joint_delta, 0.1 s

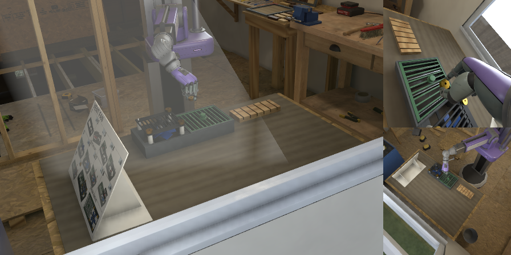R joints 16 90 80 34 -72 -67, 660 -69 167, 1 0 -100, 71 70 1, 3, tips 15 32 122, 15 67 123, 7 33 70, -8 28 64, -17 31 57. Torso joints 691. Base. Camera 2174 -436 870, -85 20 -48, 27 96 -7

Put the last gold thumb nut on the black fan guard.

R561501543525396348497t501514495i502486497m500500500r500500498l501500501 B500500500
